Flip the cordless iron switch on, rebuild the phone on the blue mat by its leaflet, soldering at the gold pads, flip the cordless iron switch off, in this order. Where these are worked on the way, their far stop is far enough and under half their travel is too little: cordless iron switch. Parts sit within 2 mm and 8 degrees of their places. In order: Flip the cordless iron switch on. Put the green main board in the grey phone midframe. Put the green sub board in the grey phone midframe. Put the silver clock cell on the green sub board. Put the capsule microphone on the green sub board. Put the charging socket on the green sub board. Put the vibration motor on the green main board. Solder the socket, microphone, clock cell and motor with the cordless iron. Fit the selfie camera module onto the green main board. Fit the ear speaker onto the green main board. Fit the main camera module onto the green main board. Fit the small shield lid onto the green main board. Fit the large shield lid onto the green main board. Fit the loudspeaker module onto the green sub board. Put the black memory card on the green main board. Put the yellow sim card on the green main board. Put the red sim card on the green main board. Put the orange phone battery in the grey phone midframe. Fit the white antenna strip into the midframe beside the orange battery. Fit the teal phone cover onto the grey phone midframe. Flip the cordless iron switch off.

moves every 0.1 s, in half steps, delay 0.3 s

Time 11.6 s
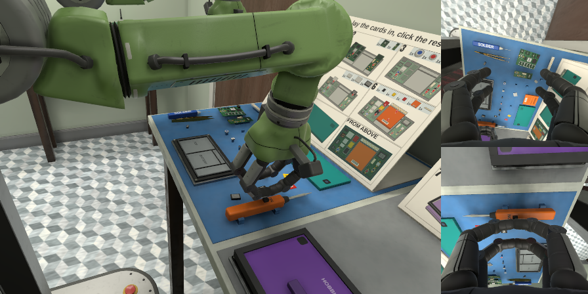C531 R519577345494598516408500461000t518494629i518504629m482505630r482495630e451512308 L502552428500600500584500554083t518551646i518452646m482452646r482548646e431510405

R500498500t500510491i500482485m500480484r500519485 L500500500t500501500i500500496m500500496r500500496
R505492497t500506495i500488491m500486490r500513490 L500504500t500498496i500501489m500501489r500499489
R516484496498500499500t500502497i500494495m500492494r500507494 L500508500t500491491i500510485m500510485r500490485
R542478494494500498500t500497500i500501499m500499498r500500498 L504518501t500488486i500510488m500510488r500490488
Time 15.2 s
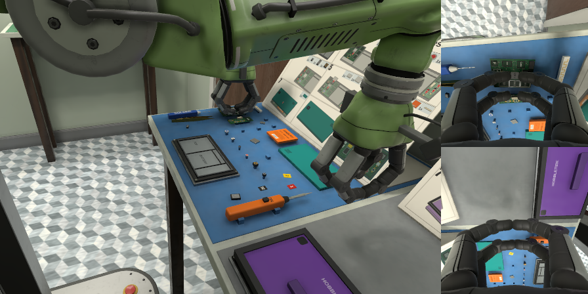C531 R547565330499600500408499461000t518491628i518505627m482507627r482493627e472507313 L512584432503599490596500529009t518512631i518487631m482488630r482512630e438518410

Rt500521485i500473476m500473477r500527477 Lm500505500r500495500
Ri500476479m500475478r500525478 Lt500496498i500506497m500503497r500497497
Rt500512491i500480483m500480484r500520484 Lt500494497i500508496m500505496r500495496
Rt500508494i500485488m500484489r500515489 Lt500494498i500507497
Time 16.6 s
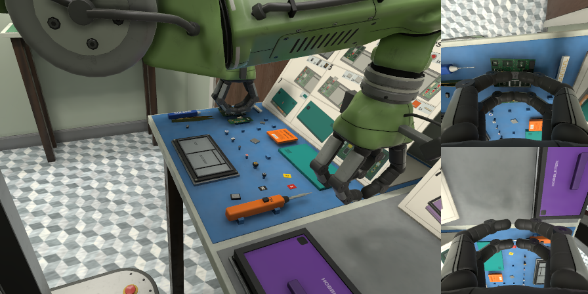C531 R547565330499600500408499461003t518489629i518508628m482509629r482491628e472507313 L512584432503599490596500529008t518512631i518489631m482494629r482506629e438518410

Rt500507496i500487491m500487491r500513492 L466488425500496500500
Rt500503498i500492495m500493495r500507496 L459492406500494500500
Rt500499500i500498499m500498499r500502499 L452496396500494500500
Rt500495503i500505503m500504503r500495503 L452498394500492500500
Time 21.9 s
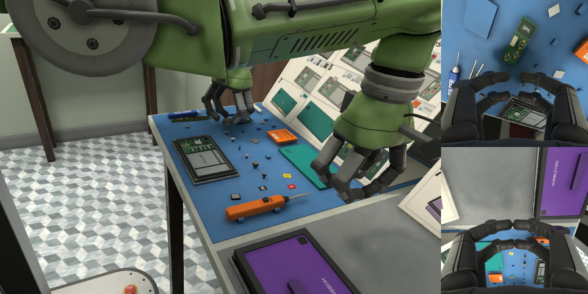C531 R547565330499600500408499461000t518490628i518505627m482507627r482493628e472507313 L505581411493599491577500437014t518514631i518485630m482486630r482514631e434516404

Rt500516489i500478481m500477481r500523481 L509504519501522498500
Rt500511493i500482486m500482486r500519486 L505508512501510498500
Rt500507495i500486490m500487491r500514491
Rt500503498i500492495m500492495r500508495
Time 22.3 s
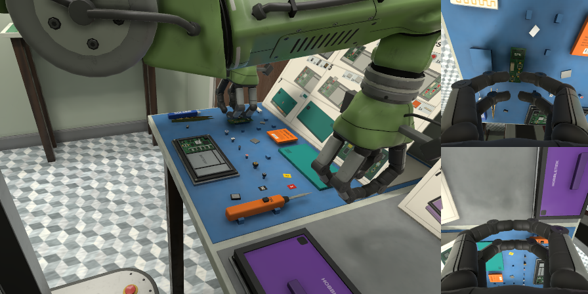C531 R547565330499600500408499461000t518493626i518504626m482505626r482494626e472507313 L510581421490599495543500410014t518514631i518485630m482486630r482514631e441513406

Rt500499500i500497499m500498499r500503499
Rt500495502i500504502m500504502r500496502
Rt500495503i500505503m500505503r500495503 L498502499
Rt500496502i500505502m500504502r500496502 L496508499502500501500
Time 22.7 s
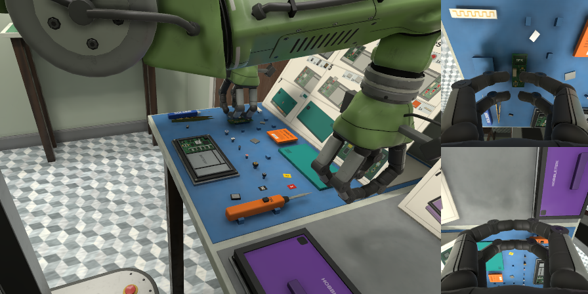C531 R547565330499600500408499461000t518493626i518504626m482505626r482494627e472507313 L511582423491599495539499408014t518514631i518485630m482486630r482514631e442513407

Rt500506496i500492494m500491494r500509494 L496510499
Rt500516489i500478483m500478484r500522483 L498508499
Rt500521485i500473476m500473477r500527476 L500504500
Rt500516489i500478481m500477481r500523481
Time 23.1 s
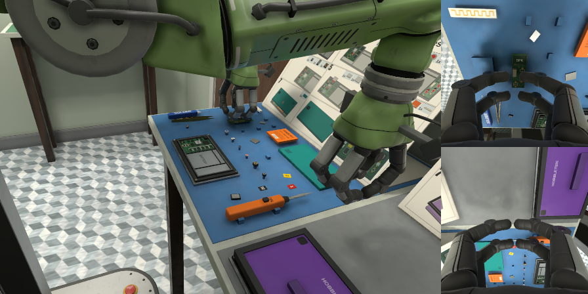C531 R547565330499600500408499461003t518488629i518507629m482509628r482491629e472507313 L511582422491599496539500408014t518514631i518485630m482486630r482514631e442513407

Rt500511493i500482486m500482487r500519486
Rt500507495i500486490m500486491r500514491 Lt500497500i500502500m500502500r500498500
Rt500503498i500492495m500492496r500509495 Lt500494500i500504500m500505500r500495500
Rt500499500i500497498m500497499r500503498 L498500499i500504500
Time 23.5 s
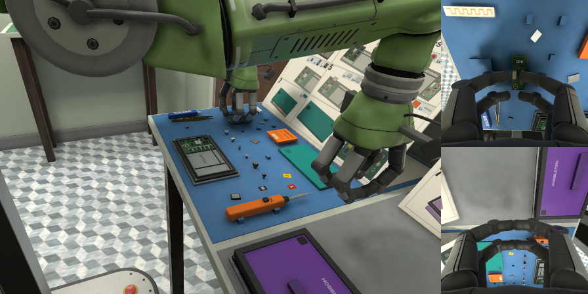C531 R547565330499600500408499461000t518494626i518504626m482505626r482494626e472507313 L511584422490599496539500408014t518514631i518485630m482486630r482514631e442514407

Rt500495502i500504502m500504502r500497502 Lt500496500i500504500m500505500r500495500
Rt500495503i500505503m500505503r500495503 Lt500496500i500504500m500505500r500495500
Rt500496502r500496502 Lt500496500i500504500m500505500r500495500
Rt500506496i500492494m500491494r500509494 Lt500501500i500500501m500501500r500498500
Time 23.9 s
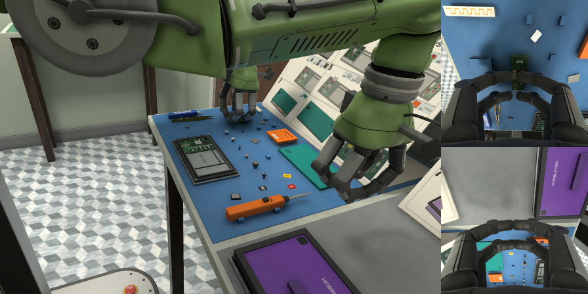C531 R547565330499600500408499461000t518492627i518504626m482506627r482494627e472507313 L510584422490599496539500408005t518509631i518489630m482490630r482510631e442514407

Rt500516489i500478483m500478483r500522483 Lt500499498i500505497m500504497r500496497
Rt500521485i500473476m500473476r500528476 Li500506496
Rt500516489i500478481m500477481r500523481 Lt500496498i500506497m500506497r500495497
Rt500511493i500482486m500482486r500519486 Lt500496498i500506497r500494497
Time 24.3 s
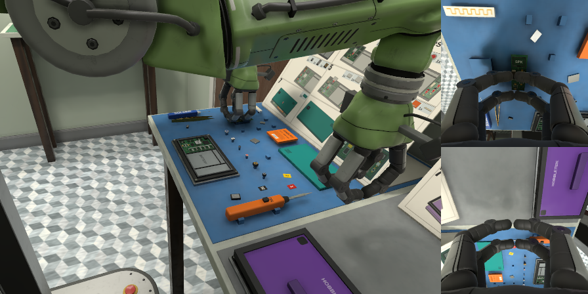C531 R547565330499600500408499461000t518491627i518504626m482506627r482494627e472507313 L511584422490599496539500408002t518507631i518490631m482493631r482507631e442514407

Rt500507495i500486490m500486491r500514491 Lt500495498i500507497m500506497
Rt500503498i500492495m500492495r500508495 L498494499t500495497i500508496m500507496r500493496
Rt500499500i500498499m500497499r500503499 L497488497i500509495r500492495
Rt500495502i500504502m500504502r500496502 L491484481t500494496i500510494m500509495r500491495
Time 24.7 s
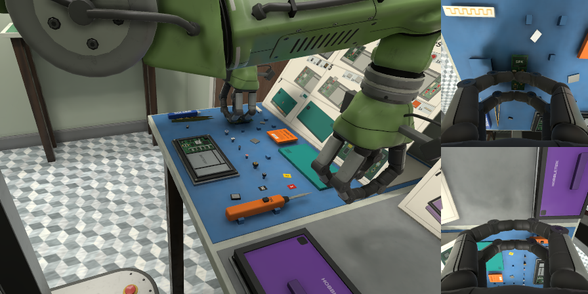C531 R547565330499600500408499461000t518494626i518504626m482505626r482494626e472507313 L511584422490599496539500408001t518507630i518491630m482494630r482506630e442514407

Rt500495502i500506502m500505502r500495502 L485486458
Ri500505502m500504502 L477490430t500493495i500512493m500510494r500490494
Rt500506497i500491495m500491495r500509495 L473494410t500492495m500511494r500489494
Rt500516490i500478484m500478484r500522484 L469496401i500513492m500512493r500488493
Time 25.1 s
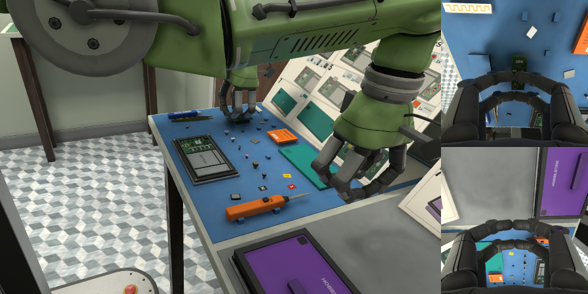C531 R547565330499600500408499461000t518490628i518506627m482507627r482493628e472507313 L510582420490599496539500408000t518507631i518491631m482494630r482506630e441514406

Rt500521485i500472476m500473476r500527476 L468498398
Rt500516489i500478481m500477481r500523481 L468498397
Rt500511492i500482485m500482486r500519486 L468500397
Rt500507495i500486490m500487491r500514491 L468500397
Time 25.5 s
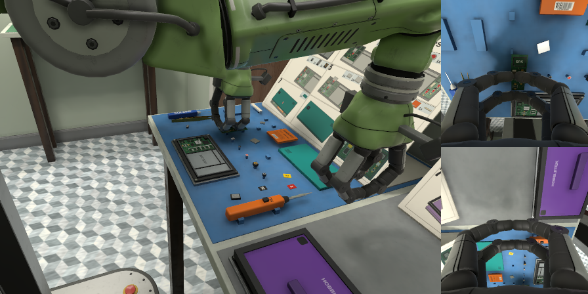C531 R547565330499600500408499461000t518493626i518504626m482505626r482494626e472507313 L504581401491600497539501408000t518507631i518491631m482494630r482506630e434515401

Rt500503497i500492494m500492495r500508495 L468500398
Rt500499500i500498498m500498499r500503498 L473498410
Rt500495502i500504502m500504502r500496502 L478500429
Rt500495503i500506503m500505503r500495503 L487504454
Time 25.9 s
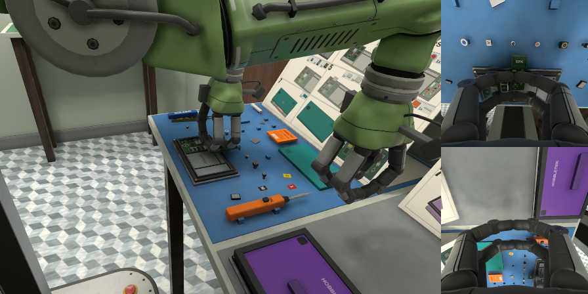C531 R547565330499600500408499461000t518493627i518504627m482505626r482494627e472507313 L498581379490600497539501408000t518507631i518491631m482494630r482506630e429516398

Rt500496502r500496502 L492508477
Rt500506496i500491494m500491494r500509494 L496506493
Rt500516489i500478483m500478483r500522483
Rt500521485i500472476m500473476r500527476 L498498499498500499500
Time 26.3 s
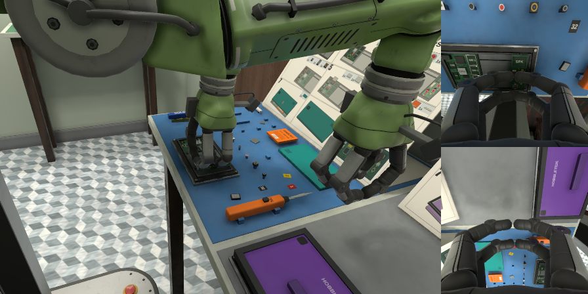C531 R547565330499600500408499461003t518488629i518508628m482509628r482491629e472507313 L494581366491600497539501408000t518507631i518491631m482494630r482506630e428517396

Rt500515489i500478481m500477481r500523481
Rt500511493i500482486m500482487r500518487 L498500501t500490493i500515491m500513491r500486491
Rt500507495i500487490m500487491r500514491 Lt500486489i500522484m500520485r500480485
Rt500503498i500492495m500492495r500508495 L498502499t500484487i500524482m500522482r500477482
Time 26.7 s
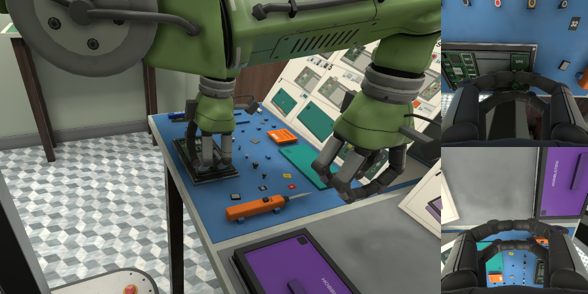C531 R547565330499600500408499461000t518493626i518504626m482505626r482494626e472507313 L494582365490599496539500408000t518507631i518491631m482494630r482506630e428517396

Rt500499500i500498499m500498499r500503499 L498504499t500483487i500525481m500523482
Rt500495502i500504502m500504502r500496502 L498504499
Rt500495503i500506503m500505503r500495503 L498504501
Rr500496502 L498506501
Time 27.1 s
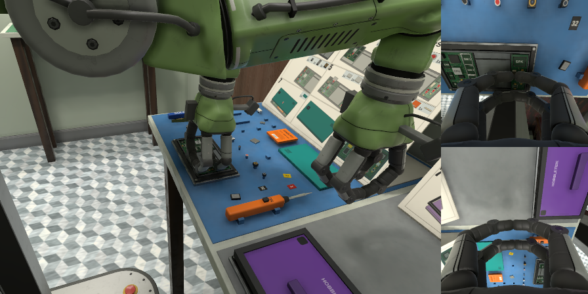C531 R547565330499600500408499461000t518493627i518504626m482505626r482494626e472507313 L494582365490599496539500408000t518507631i518491631m482495629r482505630e428517396

Rt500506497i500492495m500491495r500509495 L498512501
Rt500516489i500478483m500478483r500522483 L498518499
Rt500521484i500472475m500473476r500528476 L498524501
Rt500516489i500477481m500477481r500523481 L498528501
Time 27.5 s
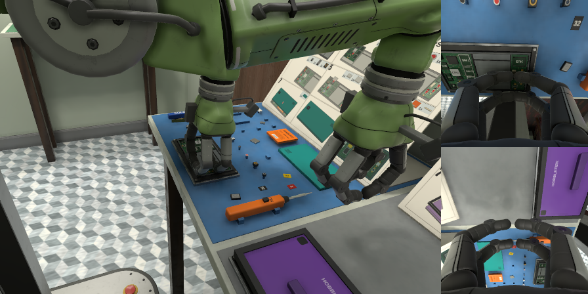C531 R547565330499600500408499461004t518488629i518508629m482509629r482490629e472507313 L494583365490599496539500408000t518507631i518490631m482495629r482505630e428518396

Rt500511493i500482486m500482486r500519486 L497528503
Rt500507495i500486490m500486491r500514491 L497526503
Rt500503497i500492494m500492495r500508495 Lt500485491i500527484
Rt500499500i500498498m500498499r500503498
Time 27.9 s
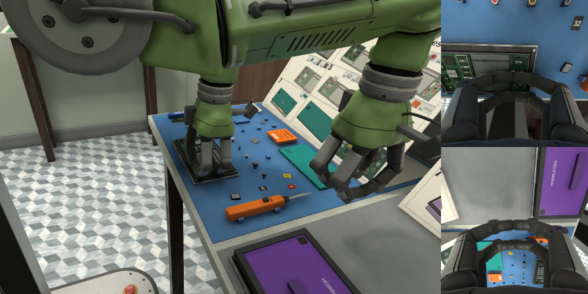C531 R546565330500600500408500461000t518494627i518504627m482505626r482494626e472507313 L494584365492600496539499408002t518506629i518488629m482495629r482505630e428518395

Rt500495502i500504502m500504502r500496502
Rt500495503i500506503m500505503r500495503 L496514505
Rm500504502r500496502 L496504505t500488493i500523488m500519487r500481487
Rt500506496i500492494m500491494r500509494 L497502503t500495497i500509496m500508496r500492496
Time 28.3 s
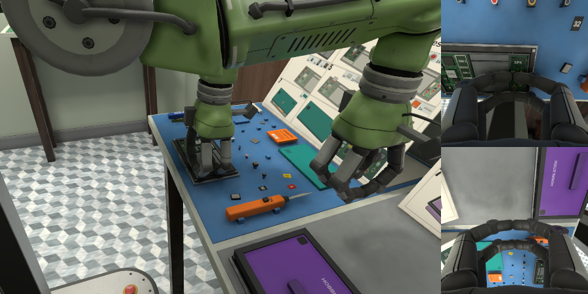C531 R546565330500600500408500461000t518492627i518504626m482506627r482494627e472507313 L494585365493600496539499408002t518505628i518488629m482495629r482505630e428518396

Rt500516489i500478483m500478483r500522483 L497502503t500500499i500500499m500501500r500499500
Rt500521484i500472475m500473476r500527476 L499496504t500501499i500498499m500499500r500501500
Rt500516489i500478481m500477481r500523481 L502488507499502502500t500499498i500500499m500502499r500498499
Rt500511493i500482486m500482487r500519486 L518484518499514504500t500499499i500499500m500501499r500499499
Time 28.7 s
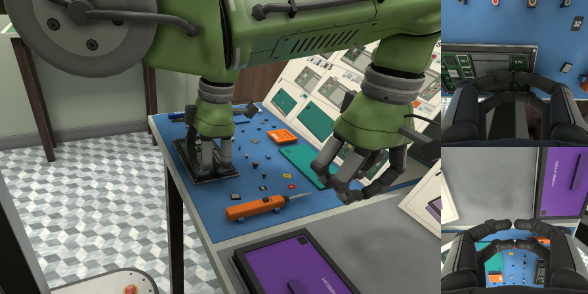C531 R547565330499600500408499461000t518491627i518504626m482506626r482494627e472507313 L494584365491600496539500408001t518506630i518490630m482495630r482505630e428518396

Rt500507495i500486490m500486491r500514491 L535488531498528508500t500503500i500497500m500497499r500503499
Rt500503498i500492495m500492496r500509495 L552492543497542511500t500505502i500496501m500494500r500506500
Rt500499500i500498498m500497499r500503498 L562496552498552514500t500505502i500498501
Rt500495502i500504502m500504502r500497502 L557496548498550514500t500503501i500500501
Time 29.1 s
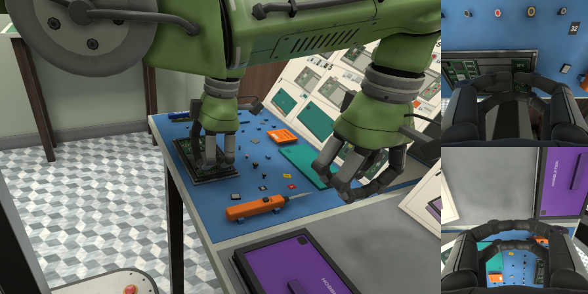C531 R547565330499600500408499461000t518494626i518504626m482505626r482494626e472507313 L497582368489599496532500405002t518506628i518489629m482493631r482507631e430517395

Rt500495503i500505503m500505503r500495503 L543496538499542510500t500502501i500501501m500498500
Rt500496502r500496502 L526500525500528506500
Rt500506496i500491494m500491494r500509494 L516500517501516502500
Rt500516489i500478483m500478483r500522483 L506500508502508501500
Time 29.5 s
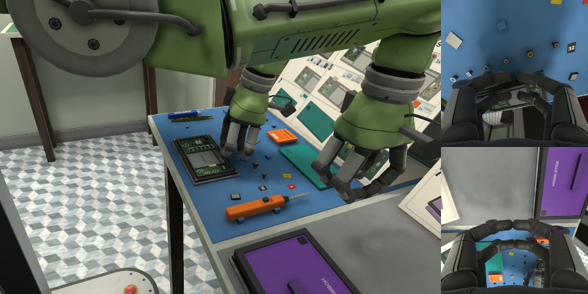C531 R547565330499600500408499461000t518490628i518506627m482507627r482493628e472507313 L508581378478598500499499400010t518512630i518486630m482488631r482512631e445512394

Rt500521485i500473476m500473476r500527476
Rt500516489i500478481m500477481r500523481
Rt500511492i500482486m500482486r500518486
Rt500507495i500486490m500486491r500514491 L498500501
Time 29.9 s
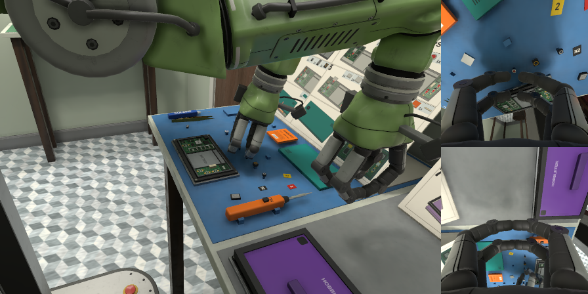C531 R547565330500600500408500461000t518493626i518504626m482505626r482494626e472507313 L512582381476597503487500401010t518513631i518487631m482487630r482513631e452509393

Rt500503497i500492494m500492495r500508495 L498506501
Rt500499500i500498499m500498499r500503499 L498514501
Rt500495502i500504502m500504502r500496502 L498514501
Rt500495503i500506503m500505503r500495503 L498508501
Rr500496502 L498502501
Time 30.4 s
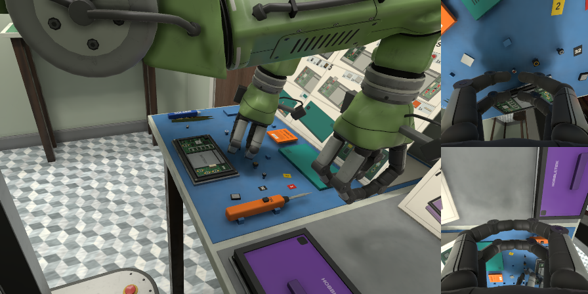C531 R547565330499600500408499461000t518493626i518504626m482505626r482494627e472507313 L512582381476597503487500401010t518513631i518487631m482487630r482513631e452509393

Rt500506496i500491494m500491494r500509494
Rt500516489i500478483m500478483r500522483
Rt500521485i500472476m500473476r500527476 Lt500494500i500505500m500505500r500495500
Rt500516489i500478481m500477481r500523481
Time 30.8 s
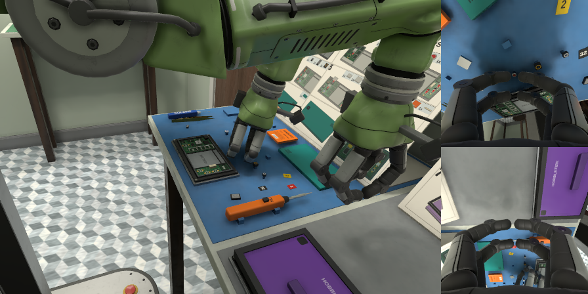C531 R547565330499600500408499461004t518488629i518508629m482510629r482490629e472507313 L512584381476597503487500401010t518513631i518487631m482487630r482513631e452510393

Rt500511493i500482486m500482487r500519486 Li500505500m500505500r500495500
Rt500507495i500486490m500486491r500514491 Lt500496500i500505500m500505500r500494500
Rt500503498i500492494m500492495r500508495 Lt500500499i500502499m500501500r500499499
Rt500499500i500498499m500497499r500503499 Lt500498498i500505497m500503498r500496497
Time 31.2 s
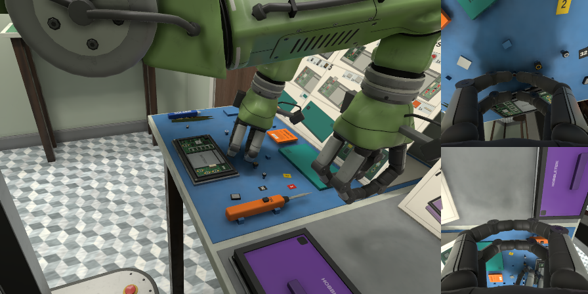C531 R547565330499600500408499461000t518493626i518504626m482505626r482494626e472507313 L512584381476597503487500401005t518510631i518489631m482489630r482511631e452510393

Rt500495502i500504502m500504502r500497502 L498502501t500497496i500506495m500504496r500496496
Rt500495503i500506503m500505503r500495503 Lt500496497i500507496m500505497r500495497
Ri500505502r500496502
Rt500507496i500490494m500490494r500510494 L498496499t500496498
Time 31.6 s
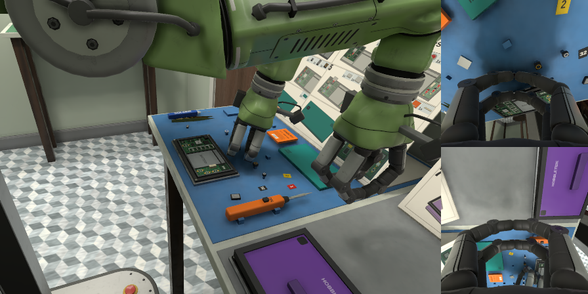C531 R547565330499600500408499461000t518492627i518504626m482505626r482494627e472507313 L512584381476597503487500401001t518508631i518491631m482493630r482507631e452510393

Rt500517488i500477482m500477482r500523482 L498490499
Rt500520484i500473476m500473476r500527476 L488484492
Rt500515489i500478481m500477481r500523481 L466482480
Rt500511493i500482486m500481486r500519486 L440484463
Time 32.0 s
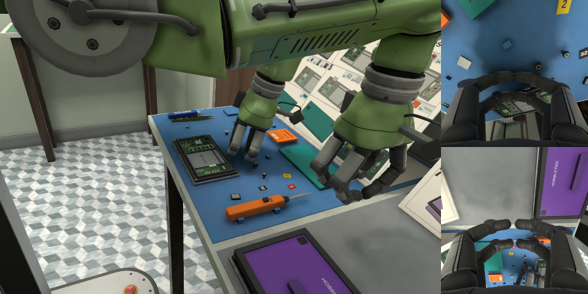C531 R547565330499600500408499461001t518489629i518507628m482508628r482492628e472507313 L512584381476597503487500401001t518508631i518491631m482494629r482506630e452510393

Rt500507495i500487490m500486490r500514490 L418490446
Rt500503498i500492495m500492495r500508495 L411496442
Rt500499500i500498498m500497498r500503498 L420498447
Rt500495503i500504502m500504502r500496502 L439502459
